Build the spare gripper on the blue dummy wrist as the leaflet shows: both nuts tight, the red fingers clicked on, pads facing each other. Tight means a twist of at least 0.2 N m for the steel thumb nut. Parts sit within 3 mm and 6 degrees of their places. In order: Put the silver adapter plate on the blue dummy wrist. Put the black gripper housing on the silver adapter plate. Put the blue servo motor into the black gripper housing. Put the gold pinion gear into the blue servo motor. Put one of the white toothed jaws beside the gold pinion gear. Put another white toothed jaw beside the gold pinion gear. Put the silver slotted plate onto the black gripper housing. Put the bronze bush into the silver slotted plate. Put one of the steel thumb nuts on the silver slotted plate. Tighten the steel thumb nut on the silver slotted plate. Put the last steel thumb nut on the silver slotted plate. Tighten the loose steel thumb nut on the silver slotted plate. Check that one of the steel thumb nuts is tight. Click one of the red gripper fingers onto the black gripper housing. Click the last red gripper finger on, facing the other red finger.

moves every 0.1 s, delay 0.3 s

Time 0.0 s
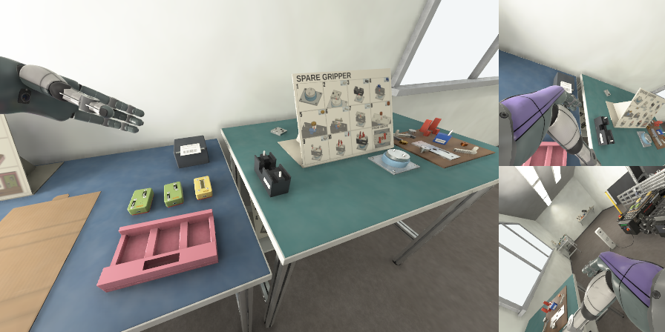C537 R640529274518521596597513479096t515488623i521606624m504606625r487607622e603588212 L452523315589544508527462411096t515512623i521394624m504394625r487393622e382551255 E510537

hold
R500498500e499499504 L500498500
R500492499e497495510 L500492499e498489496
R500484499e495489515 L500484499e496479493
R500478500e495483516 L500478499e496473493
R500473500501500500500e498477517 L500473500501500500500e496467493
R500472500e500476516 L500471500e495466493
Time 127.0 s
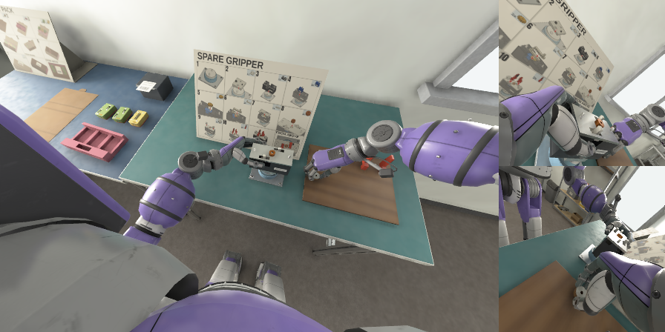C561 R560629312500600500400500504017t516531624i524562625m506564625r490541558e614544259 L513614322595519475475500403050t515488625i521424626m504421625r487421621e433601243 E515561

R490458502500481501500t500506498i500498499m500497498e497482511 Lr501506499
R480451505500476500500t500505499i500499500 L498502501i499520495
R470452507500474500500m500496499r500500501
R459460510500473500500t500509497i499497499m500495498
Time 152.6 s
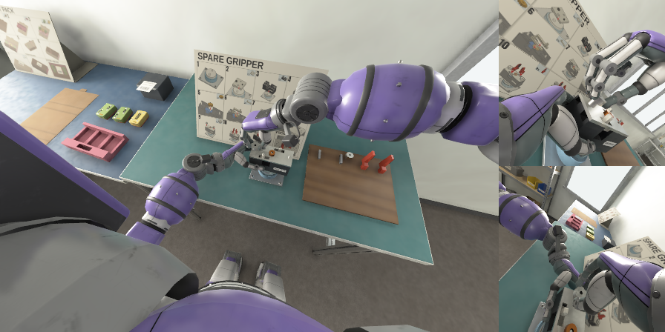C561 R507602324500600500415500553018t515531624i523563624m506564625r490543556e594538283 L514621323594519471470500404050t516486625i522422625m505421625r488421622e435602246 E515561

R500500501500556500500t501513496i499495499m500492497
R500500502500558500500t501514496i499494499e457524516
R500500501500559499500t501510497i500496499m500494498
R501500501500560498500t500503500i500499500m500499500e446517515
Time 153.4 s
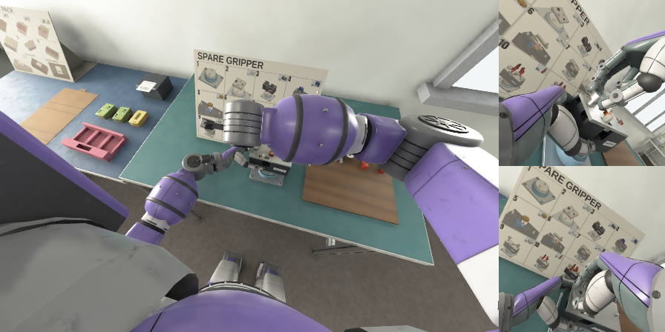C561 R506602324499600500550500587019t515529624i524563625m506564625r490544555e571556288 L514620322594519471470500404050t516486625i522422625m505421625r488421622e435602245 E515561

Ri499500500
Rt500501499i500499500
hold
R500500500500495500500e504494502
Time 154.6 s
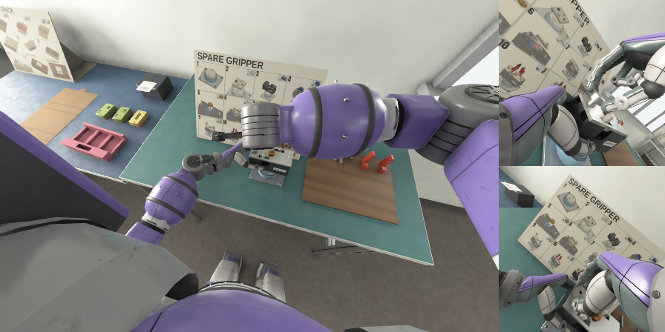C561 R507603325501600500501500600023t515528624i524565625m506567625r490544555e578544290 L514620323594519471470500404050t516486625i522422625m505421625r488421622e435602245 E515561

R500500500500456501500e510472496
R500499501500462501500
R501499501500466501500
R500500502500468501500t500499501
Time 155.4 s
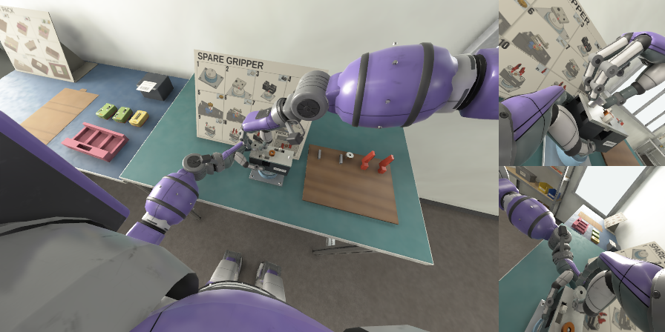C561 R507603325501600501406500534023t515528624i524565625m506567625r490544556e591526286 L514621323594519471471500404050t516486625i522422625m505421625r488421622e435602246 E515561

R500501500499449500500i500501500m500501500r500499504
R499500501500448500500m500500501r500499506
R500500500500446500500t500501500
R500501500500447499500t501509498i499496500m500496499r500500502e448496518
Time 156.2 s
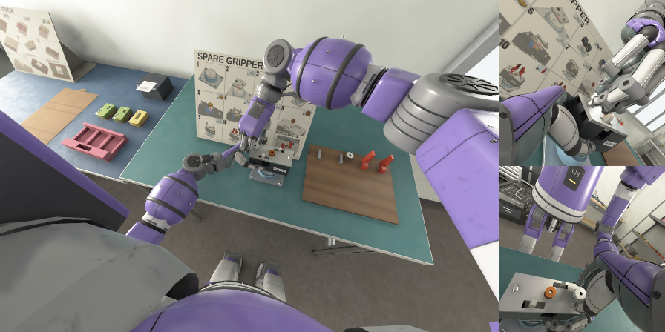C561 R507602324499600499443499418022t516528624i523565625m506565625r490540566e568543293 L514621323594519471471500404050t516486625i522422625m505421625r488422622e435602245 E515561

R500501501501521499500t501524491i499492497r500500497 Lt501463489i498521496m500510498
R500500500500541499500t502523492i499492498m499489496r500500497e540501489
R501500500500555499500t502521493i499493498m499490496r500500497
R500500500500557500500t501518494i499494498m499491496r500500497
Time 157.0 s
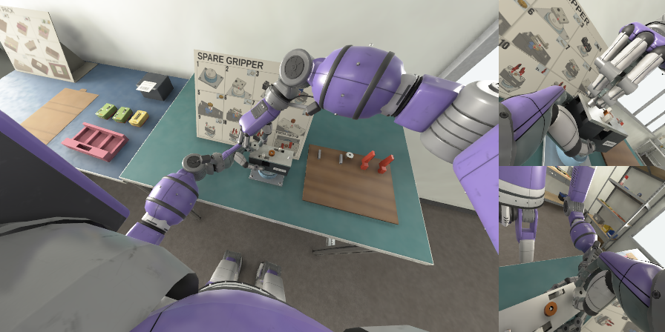C561 R507603325501600500404501472017t516531624i524562624m506563624r490541560e581543289 L514621323594519471471500404050t516486624i521421625m504421625r488421622e435602245 E515561

R500501499500538501500t501512497i499497499m500494498r500501499e511493494
R500501499500536501500t501510497r500501499
R500501500500539501500t501508497i499498499m500496498r500501499
R500501500500543500500t501507498
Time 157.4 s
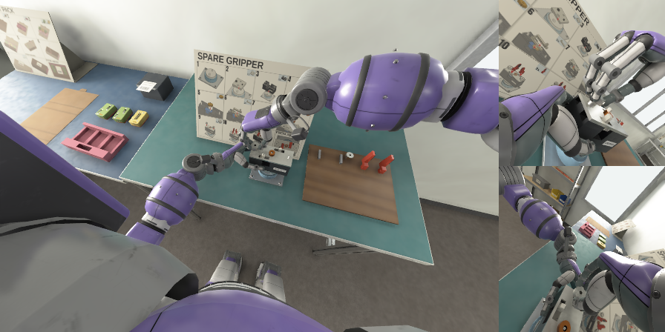C561 R507602324501600500406501534018t516530624i524563625m506563625r490542557e592534285 L514620323594519471471501404050t516486624i521421625m504421625r488421622e435602245 E515561

R500500501500546500500t501509498m500494498
R500500501500552500500t501513496i499495499m500492497
R500500501500557500500t501516495i499493499m500490497e465526513
R500500501500558500500m499491497
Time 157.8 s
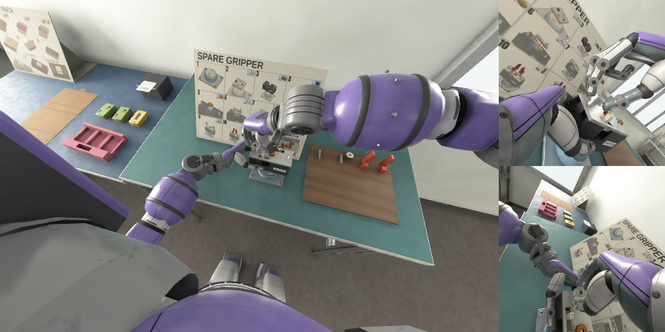C561 R507602324500600500439500580018t516530624i523564624m506564625r490543556e593539283 L514620322594519471471501404050t516486624i521421625m504421625r488421622e435602245 E515561

R500500501500559499500t501510497i500496499m500494498e449521515
R500501500499560499500t500502500i500500499m500499500e446517514
R500500500499551498500t500499500i500501500m500501500
R501500499499531498500t500499500i500502500m500502500e471505506
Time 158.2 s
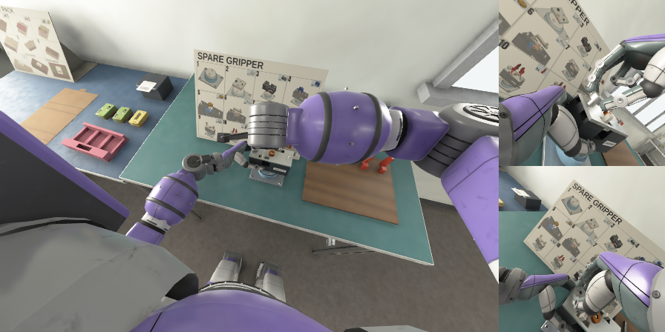C561 R506602325498600500515500599017t516531624i523563625m506563625r490543556e581550287 L514620323594519471471501404050t516486624i521421626m504421625r488421622e435602245 E515561

R501501499500507498500t501499500i500503500m500502500
R501501500500478499500e518486501
R501500500499457500500
R501499499499449500500i500499500
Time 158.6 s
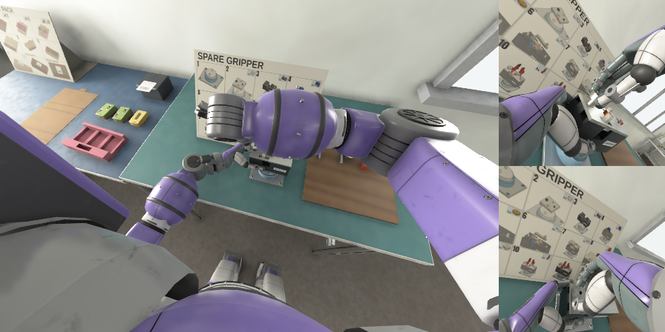C561 R507602325499600500567500574022t516528624i523565625m506565625r490543556e564555291 L514620322594519471470501404050t516486624i521421626m504421625r488421622e435602245 E515561

R501500499500447500500e545479488
R500500500500447500500t499499500m500501500r500499502
R501500500500446500500i500500501r500498504e538477486
R501500500500448500500t499498500i500502501m500501500r500499505
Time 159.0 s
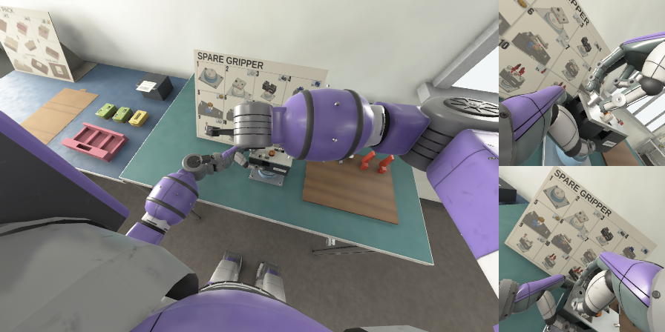C561 R506603324500600500516500599023t517528624i523566625m506566625r490543556e575549290 L514620323594519471471501404050t516486624i521421626m504421625r488421622e435602245 E515561

R501500500499450500500m500501500r500499506
R500499501499456501500r500499505
R500499501500461501500e502473502
R501499501500464501500r500500502
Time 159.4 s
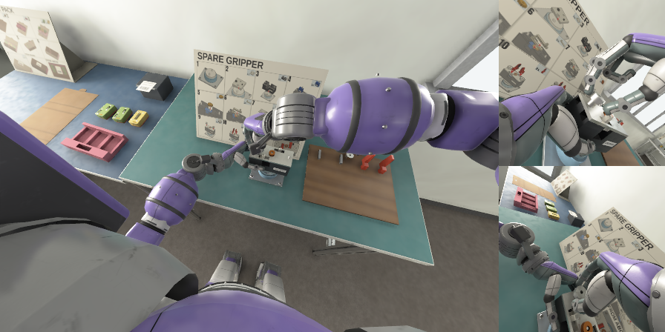C561 R507603324501600500443501582025t516526624i523567625m506567625r490541560e590540284 L514620322594519471471501404050t516486624i521421626m504421625r488421622e435602245 E515561

R501499502500466501500
R500500503500466501500r500500501e495519501
R499500501500463500500r500500501e492541500
R500500500499456500500e481542504
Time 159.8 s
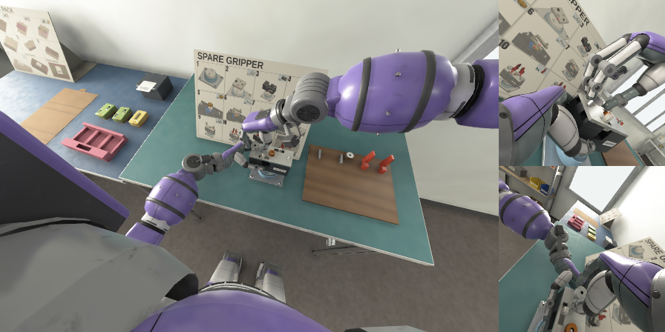C561 R507602324501600500408501540027t516526624i523567626m506568625r490540565e592529285 L514620322594519471471501404050t516486624i521421626m504421625r488421622e435602245 E515561

R500501500499451500500
R499500501500448500500
R499501500500446500500t499504500i500496500m500496500
R500500501501447500500t500506499i500497499m500497499e449495519
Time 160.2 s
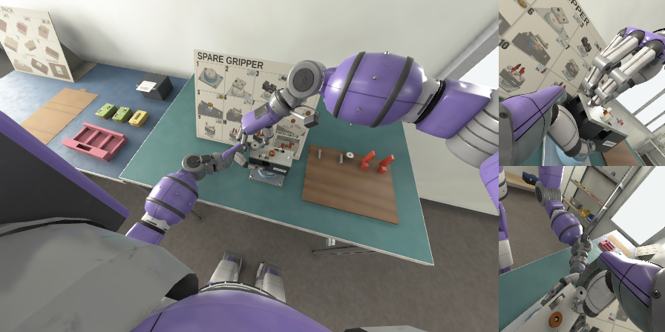C561 R507602324500600500401500484027t516526624i523567626m506568625r490540566e588541286 L514620322594519471471501404050t516486624i521421626m504421625r488421622e435602245 E515561

R500500501501455499500t500501500i500498500m500499500
R500499501501470499500t500504499i500498499m500499499
R500500500500487498500t500514496i499493498m500494498r500500498
Rt501524492i499489497m499489496r500500497
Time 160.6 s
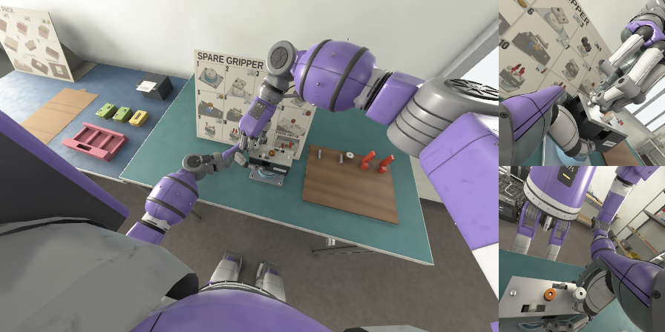C561 R507603324498600500438499421022t516528624i523564625m506565625r490540566e570544293 L514621323594519471471501404050t516486624i521421626m504421625r488421622e435602245 E515561

Rt502524492i499490497
Rt502523492m500492497r500500497
Rt501520494i499493498m500494498r500500497
Rt501516495i499494498m500495498
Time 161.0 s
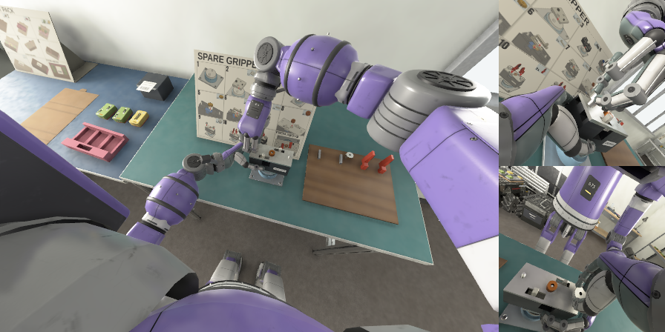C561 R507603324499600500454499411017t516530624i523561624m506562624r490540563e562543295 L514621323594519471471501404050t516486624i521421626m504421625r488421622e435602245 E515561

R500501500501503499500t501514496i499496499m500496499r500500497
R500501500501514499500t501511497i499497499m500497499
R500501500500534500500t500510497m500498499r500501497e535503492
R500501500500550500500t500509498i499497499
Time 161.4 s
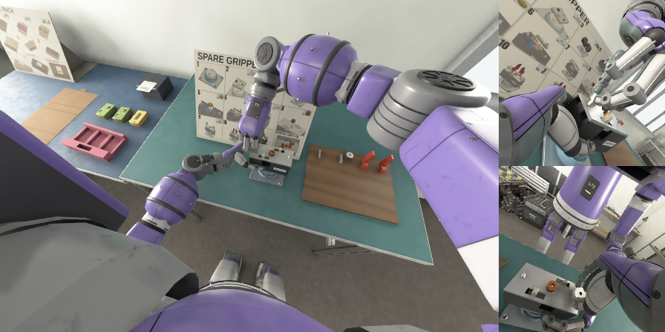C561 R507603325500600500454499411017t516529624i524561625m506562624r490540560e562543295 L514621323594519471471501404050t516486624i521421626m504421625r488421622e435602245 E515561

R501501500500557500500t501508498i500498499
R500500501500557501500t502510497i500497499r500501499e549496479
R500500501500552501500m500496499
R501501501501547500500t502512497i499495499m500495499r500501499
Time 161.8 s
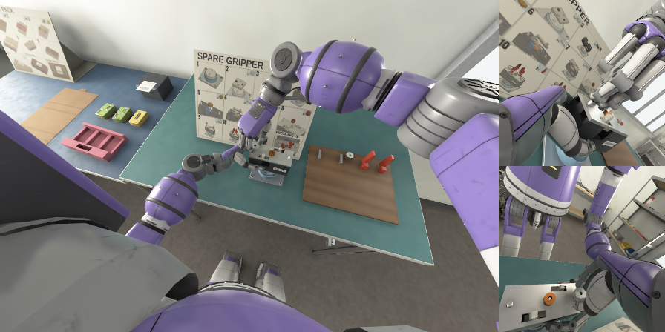C561 R507602324501600500416501446018t515529624i523562625m506563624r490541557e574544292 L514620322594519471471501404050t516486624i521421626m504421625r488421622e435602245 E515561

R500501500501543500500t502514496i499493498m500494498r500501499
R500500499500541501500e514491492
R500500499500539501500t502512497
R500501500500541501500i498494498
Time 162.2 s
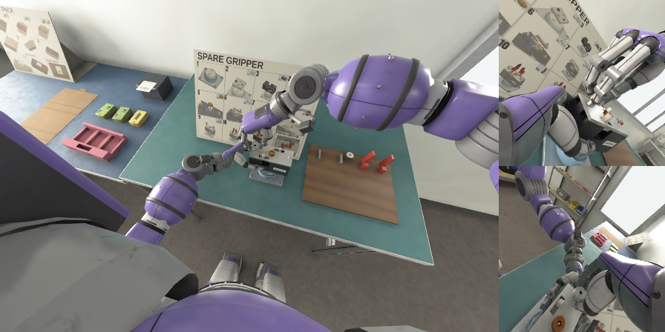C561 R507603324501600500401501515017t515530624i524563625m506563625r490542556e590540285 L514620322594519471471501404050t516486624i521421626m504421625r488421622e435602245 E515561

R500501500500544500500t502511497
R500501500500548500500t502510497i499495499m500495498
R500501501500553500500
R500500501500556500500t502509498e466525512
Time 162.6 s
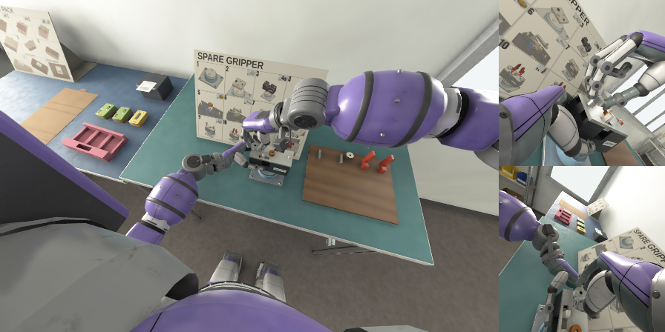C561 R507603324500600500426500567017t515530624i524562625m506563625r490543555e594539282 L514620322594519471471501404050t516486624i521421626m504421625r488421622e435602245 E515561

R500500500500558500500 Lt500463490i500521496r500506499
R500501500500559499500t501506499i499497499m500497499e449522515
R500501500499559499500t500502500i500499500m500499500e446518514
R500500500499552499500t500500499i500501500m500501500e452508512
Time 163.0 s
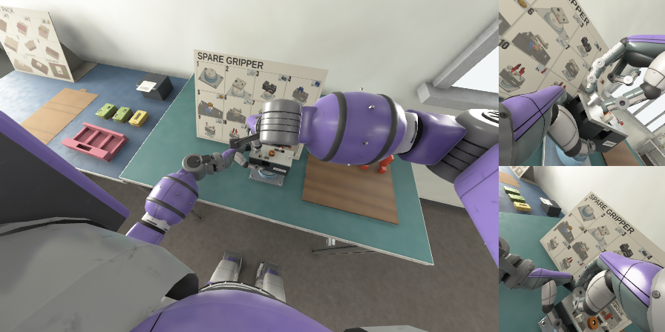C561 R506602325499600500492500600018t516530624i524562625m506563624r490543555e586550284 L514620323594519471471501404050t516486624i521421626m504421625r488421622e435602245 E515561

R500500499499535498500t500499499i500502500m500502500e468497510
R501500499500510498500t501499500i500503500m500502500e490488507
R501501499500481499500t501499500m500502500
R501501500500459499500t500499500e536480497
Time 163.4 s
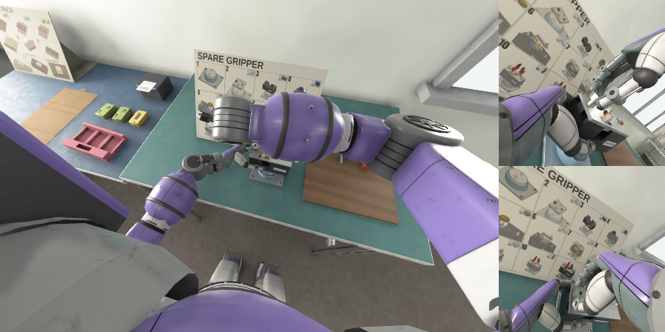C561 R506602325498600500563501577020t515528624i524563625m506565625r490543555e567557289 L514620322594519471471500404050t516486624i522421626m504421625r488421622e435602245 E515561

R501500500499449499500t500499500i500502500r500499503
R501499500499448500500r500499505
R500500500500447500500t500499500r500499506e544479486
R501500499500447500500m500501500r500499506
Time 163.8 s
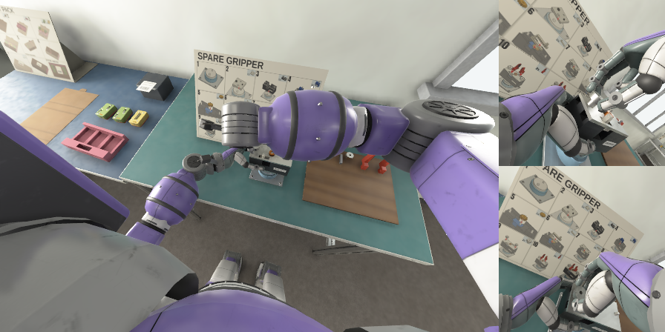C561 R506603325500600501535499594024t515527624i524566625m506567625r490543556e570551291 L514621323594519471471500404050t516486624i522421626m504421625r488421622e435602245 E515561

R501499500500446500500r500499505
R501500500499448501500r500499504e522473492
R500500501499454501500
R500499501500461501500
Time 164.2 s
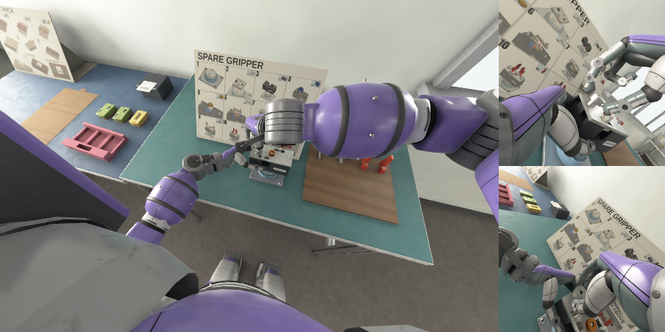C561 R507603324501600500462500593026t515526624i524567625m506568625r490541563e587543286 L514621323594519471471500404050t516486624i522421626m504421625r488421622e435602245 E515561

R500498502500464501500
R501499502500466501500
R500499503500466501500e495517501
R499500501500464500500e493539500
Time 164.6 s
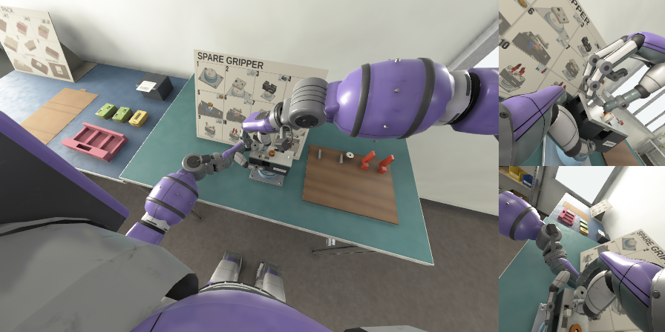C561 R507603324501600500415501552026t515526624i524567625m506568625r490540566e593532284 L514620322594519471471500404050t516486624i522421626m504421625r488421622e435602245 E515561

R499500500500457500500e483541504
R500501500500451500500
R500500501500448500500
R500500501500448500500t500502500i500497500m500497500
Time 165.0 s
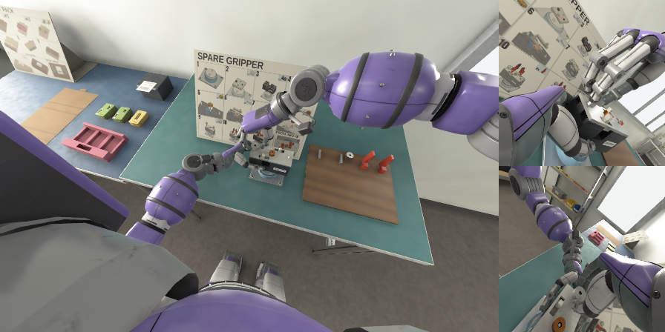C561 R507603324501600500400501503026t515526624i524567625m506568625r490540566e590536285 L514621322594519471471500404050t516486624i522421626m504421625r488421622e435602245 E515561

R499500500500447499500t500503500i500496500m500496500e449496519
R500500500500453499500m500496500
R500500501500469499500t500501500i499500500m500501500
R500500501501486499500t500509498i499497499m500498499r500500498
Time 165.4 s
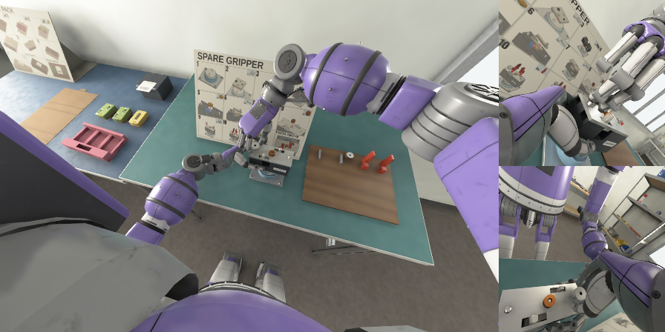C561 R507603324499600500424499435024t515527624i524566625m506567625r490540566e576545291 L514620322594519471471500404050t516486624i522421626m505421625r488421622e435602245 E515561

R500501501501498498500t501518495i499493498m500494497r500500497
R500501500501511498500t502527490i499488496m499489495r500500497
R500501500500531499500t501522492i499491497m499492497r500500497e531501492
R500500500500549500500t502522492i498490497m500491497r500500497
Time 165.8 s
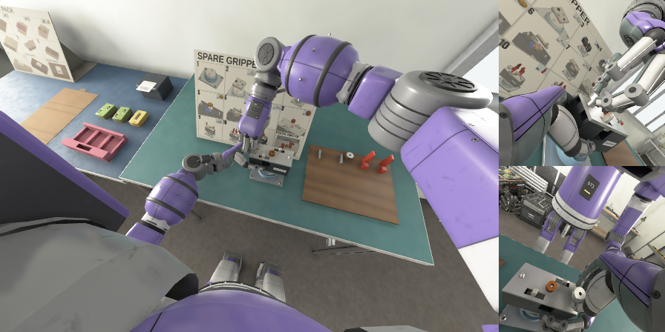C561 R507602324499600500453499412020t516528624i523563625m506564624r490540565e562543295 L514620322594519471471500404050t516486624i522421626m505421625r488421622e435602245 E515561

R501500500500557500500t502521493i498491497m500492497r500500497
R500500500501557500500t502519494m500493498r500500497e550496479
R500500500501552501500t502516495i499493498m500494498r500501497
R500500501500548501500t502514496i499494498m500495498
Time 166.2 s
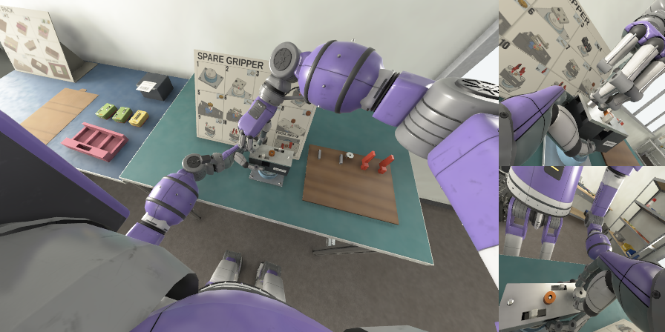C561 R507603324500600500417500445017t515530623i524562625m506563624r490541561e573544292 L514621322594519471471500404050t516486624i522421626m505421625r488421622e435602245 E515561

R501500501500543501500t502512497i499495499m500495499r500501498e520482491
R500500500500540500500t502511497m500496499r500501498e514488493
R500500499500539500500t502510498i499495499
R500501499500540501500t502509498r500501499
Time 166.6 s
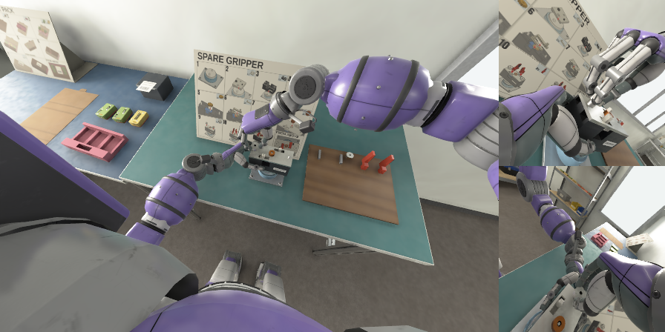C561 R507603324501600500401501514017t515530624i524562625m506563624r490541558e590541284 L514620322594519471471500404050t516486624i522421626m505421625r488421622e435602245 E515561

R500501500500544501500t502508498i499496499m500496499
R500501500500547500500t502507498m500497499
R500501500500551500500t502506498
R500501501500556500500i499497499e467526512
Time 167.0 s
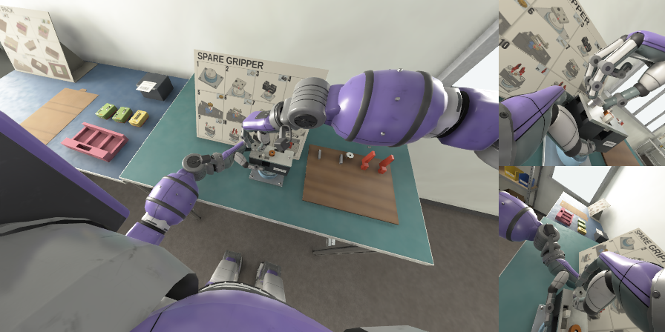C561 R507603324500600500425500566018t515530624i524563625m506564625r490543556e594539282 L514620322594519471471500404050t516486624i522421626m505421625r488421622e435602245 E515561

R500501501500560499500
R500501500500559499500t501505499i500497499m500498499e449522515
R500500499500559499500t500502500i500499500m500499500e446517514
R500500499499554499500t499500500i500501500m500501500e451502514
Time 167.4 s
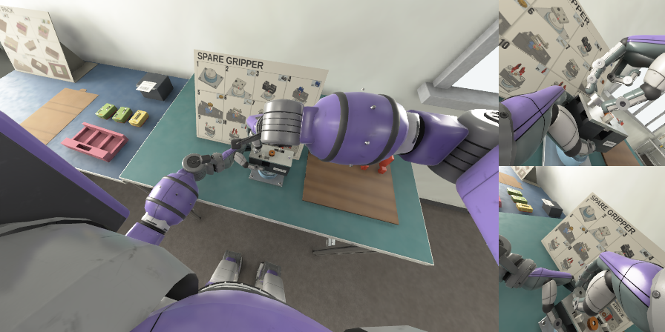C561 R506603324499600500489500599019t516529624i523563625m506564625r490543556e586550284 L514620322594519471471500404050t516486624i522421626m505421625r488421622e435602245 E515561

R500500499499536498500t500499500i500502500m500502500e467494512
R501500499499518498500t501498500i500502500m500502500
R501501499499506499500t501498500i500502500m500502500e494497503
Rm500501500
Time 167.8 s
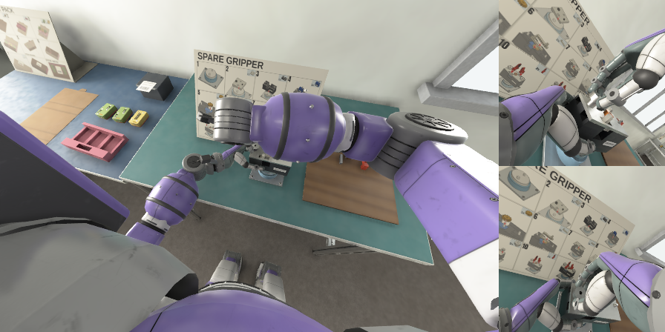C561 R506603325498600501563501578021t515529624i523564625m506565625r490543556e567556290 L514621323594519471471500404050t516486624i522421626m505421625r488421622e435602245 E515561

hold
Ri500501500r500499503
R500500500500495500500m500501500r500498506e504493501
R500500501500477500500i500501500r500498507e519478503
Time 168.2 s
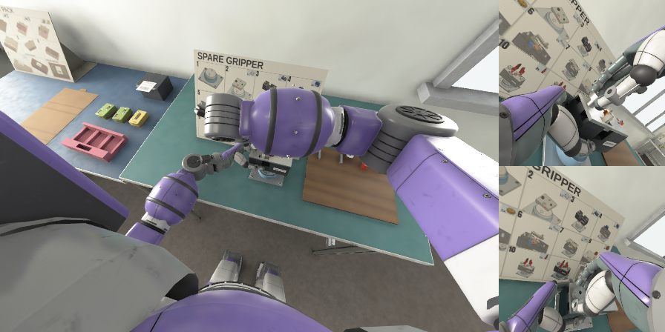C561 R507603324500600500570500572025t516527624i524566625m506567625r490543556e563554291 L514620322594519471471500404050t516486624i522421626m505421625r488421622e435602245 E515561

R501500501500459500500t499499500i500501500r500499506
R502500500500449500500r500499504
R501500499500447500500
R500500500500447500500r500500502
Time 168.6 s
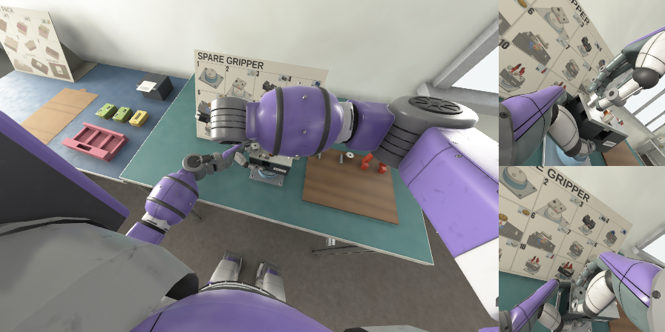C561 R506603325500600500553500585026t516526624i524567625m506568625r490541562e566551292 L514621323594519471471500404050t516486624i522421626m505421625r488421622e435602245 E515561

R500500500500447500500
R500499500499446501500e533476486
R501500499499449501500
R501499501500456501500
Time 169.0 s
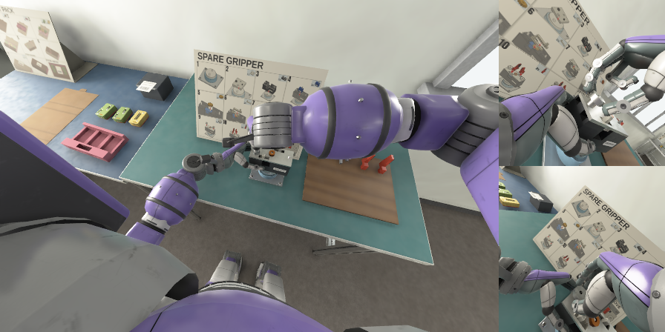C561 R506603324501600500482500598027t515526624i524568625m506568625r490540566e583543288 L514621323594519471471500404050t516486624i522421626m505421625r488421622e435602245 E515561

R500499501500463501500e502473502
R500499501500466501500
R500500502500468501500
R500499503500468501500e496509501
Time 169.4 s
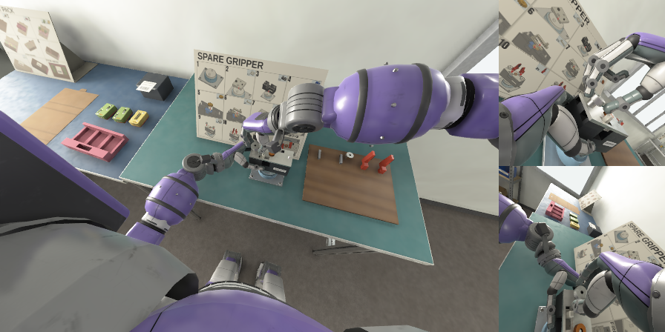C561 R507603324501600500423501564027t515526624i524568625m506568625r490540566e592533284 L514621323594519471471500404050t516486624i522421626m505421625r488421622e435602245 E515561

R500499501500469501500e498532499
R500500500500462500500e492545500
R501502500500454500500
R500500500500448500500
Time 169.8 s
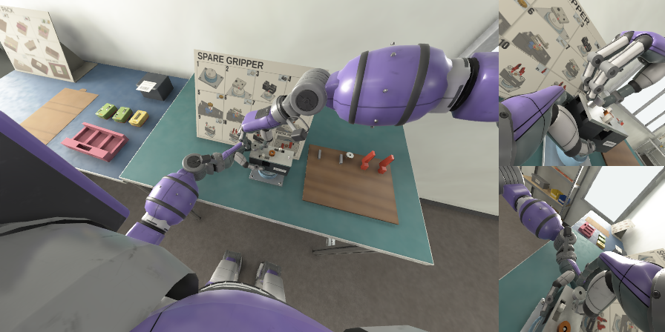C561 R507603325500600500403500523027t515526624i524568625m506568625r490540566e590528286 L514621323594519471471500404050t516486624i522421626m505421625r488421622e435602245 E515561

R499499501500448500500i500499500
R499500500500448499500t500504500i500496500m500496500
R499500500500448499500i500496500e447495518
R500500500500460499500t501500500i500499500m500501500
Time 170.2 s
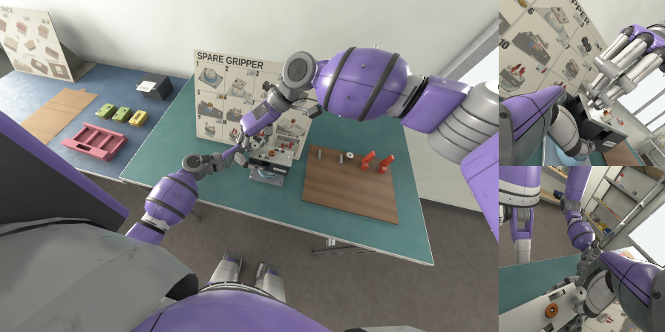C561 R507603324499600500409500459027t515526624i524568625m506568625r490540566e583542288 L514620322594519471471500404050t516486624i522421626m505421625r488421622e435602245 E515561

R499500501500477499500t501508498i500497499m500499499r500500499
R500501501501493498500t501517495i499493498m500494498r500500497
R500501500501503499500t502525491i498489496m499489496
R500500500501521499500t502526490i498489496m499490496r500500497
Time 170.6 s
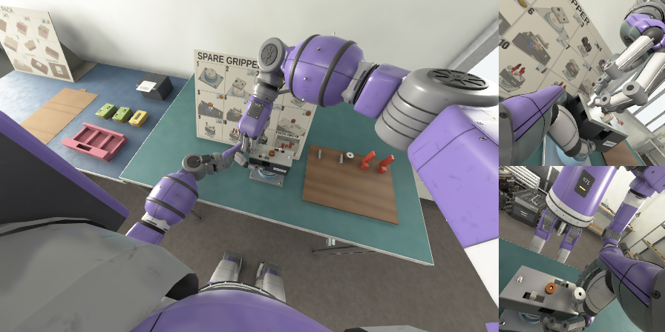C561 R507603324498600499450499413023t515527624i524565625m506566625r490540566e565542295 L514621322594519471471500404050t516486624i522421626m505421625r488421622e435602245 E515561

R500500500500541499500t502523492i499490497m499492497r500500497e541502489
R500500500500554500500t502523492i499489497m500491497r500500497
R500500500500557500500t502521493i499490497m500492497r500500497e552497479
R500500500500553501500t502518494i498492497m500493497r500500497
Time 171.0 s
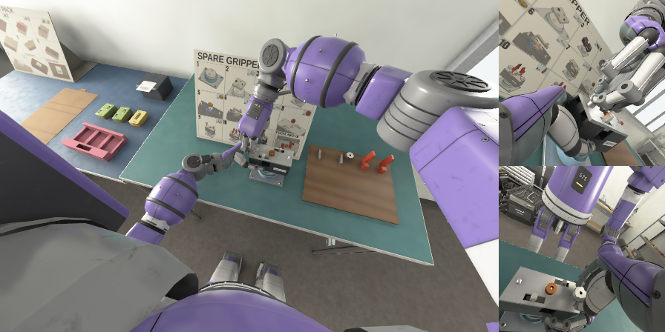C561 R507603324500600500437500422017t515531623i523562624m506563624r490540563e566543294 L514620322594519471471500404050t516486624i522421626m505421625r488421622e435602245 E515561

R500500500500549501500t502515495i499494498m500495498e534482485
R500500500500544501500t502512497i499495499m500496499r500501498
R500500500500541500500t502511497i499495499m500497499r500501498
R500500500500537501500e510491494
